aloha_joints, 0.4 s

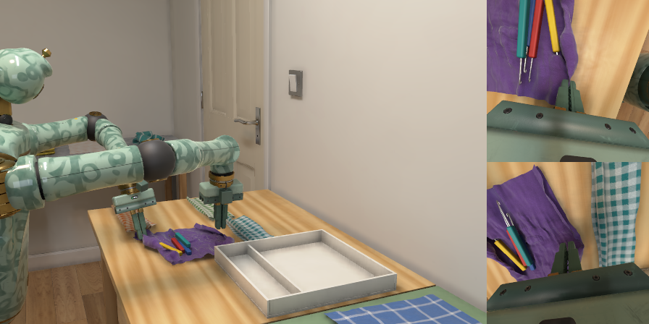R joints 114 5 -106 51 -99 93 -74, 663 -40 54, 0 11 -99, 100 0 0, 4. L joints 113 34 -106 122 -119 70 -20, 465 54 21, 12 -29 -95, -99 0 -13, 2. Torso joints 169. Base. Camera 189 -1307 521, 39 90 -21, 92 -40 -1
[1.978, 0.592, -1.849, 2.136, -2.083, 1.227, -0.348, 0.02, 1.986, 0.089, -1.850, 0.895, -1.721, 1.631, -1.300, 0.04, 0.169, 0.000, 0.000, 0.000]

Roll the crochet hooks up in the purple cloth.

[1.836, 0.764, -1.770, 2.145, -1.976, 0.995, -0.468, 0.04, 2.051, 0.231, -1.834, 1.214, -1.738, 1.610, -1.186, 0.16, 0.169, 0.000, 0.000, 0.000]
